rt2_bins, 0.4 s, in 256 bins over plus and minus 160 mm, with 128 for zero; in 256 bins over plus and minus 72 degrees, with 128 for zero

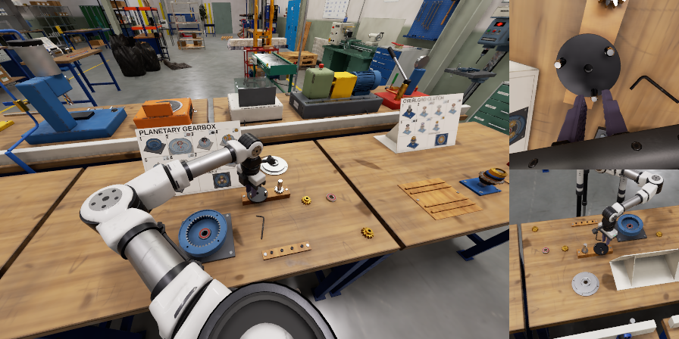R 686 96 76, 0 0 -100, -64 -77 0, 22. Base. Camera 252 13 607, 72 12 -68, 16 -99 0

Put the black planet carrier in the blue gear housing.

0 128 128 111 128 128 128 255 128 128 128
